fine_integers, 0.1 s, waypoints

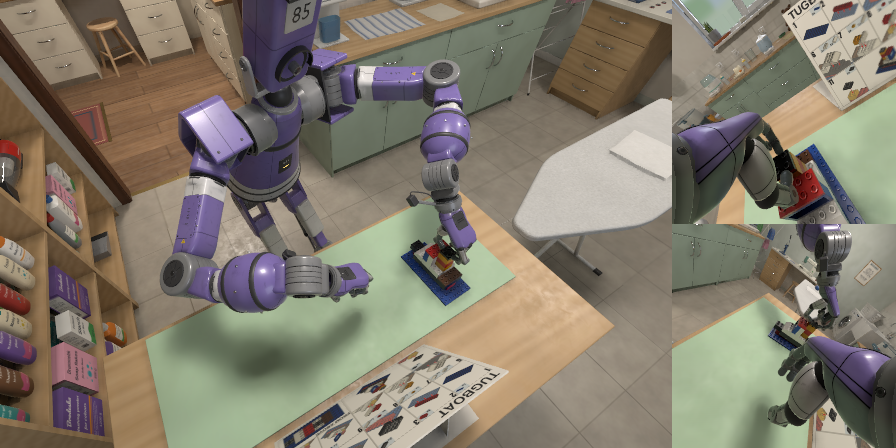R 480 -169 1001, 0 0 -100, 25 97 0, 46, tips 15 16 125, 24 77 126, 6 77 125, -10 40 66. L 590 96 989, 0 0 -100, -98 21 0, 16, tips 17 -25 107, 18 -67 108, 6 -45 63, -10 -42 56. Base. Camera 733 -429 1729, -45 42 -79, 71 71 -3
48026,-16871,100116,-3912,-31167,-17,4642,1533,1588,12453,2407,7745,12588,621,7715,12521,-992,4047,6565,59048,9617,98937,19745,-24418,-33,1584,1731,-2489,10704,1773,-6687,10757,627,-4458,6320,-1005,-4214,5631,0,0,0

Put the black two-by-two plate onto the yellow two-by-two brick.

48051,-16796,100201,-3852,-31204,37,4651,1538,1598,12454,2405,7717,12586,618,7636,12518,-990,4046,6512,58886,9731,98836,19750,-24423,-36,93,1773,-3382,10316,1936,-5609,10306,628,-4466,6321,-999,-4134,5678,5,14,2
